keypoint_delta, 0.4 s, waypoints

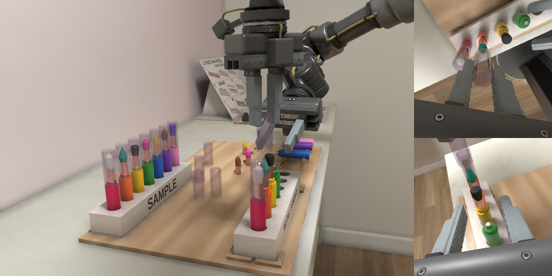R 114 168 632, -47 42 -78, -86 -1 51, 42. L 83 104 549, 0 100 0, 87 0 50, 23. Base. Camera 315, -1 24 97, 100 4 0

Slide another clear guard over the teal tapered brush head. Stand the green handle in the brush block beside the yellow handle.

R499483500500495498503507502 L500500500496500497504500502 B500500500
